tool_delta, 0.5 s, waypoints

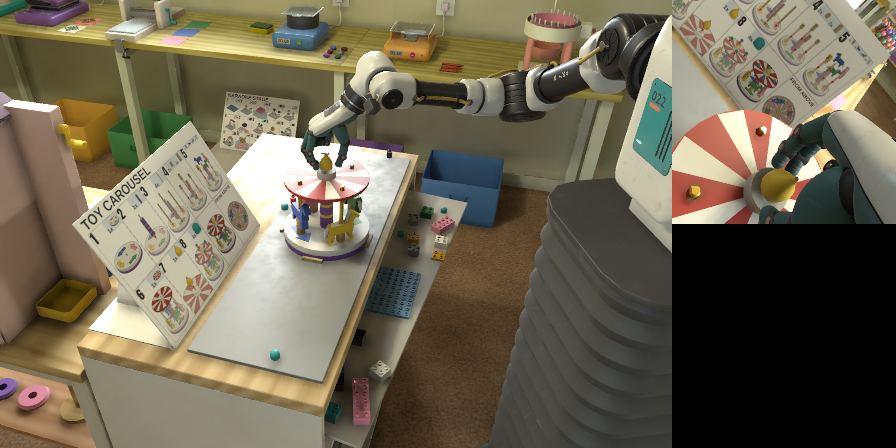R -19 645 1141, 1 100 1, -100 1 -5, 34, tips 15 22 124, 23 71 126, 6 71 125, -10 40 66, -22 39 59. Base. Camera 1652, 0 58 81, 100 0 0

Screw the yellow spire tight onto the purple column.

R500501500499500404501t500500500i500500500m500500500r500500500l500500500 B500500500
